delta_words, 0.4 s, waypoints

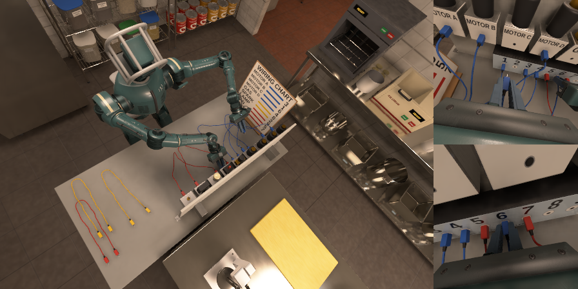R 261 1198 389, 46 69 -56, -78 0 -63, 13. L 374 1096 603, 46 68 -57, -78 1 -63, 13. Base. Camera 1267, 17 90 40, 98 -19 0

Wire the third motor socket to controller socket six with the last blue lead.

R right 2 near 4 tipnear 1 tipright 1 close 13 L right 1 down 1 near 1 tipaway 0 close 13 B500500500
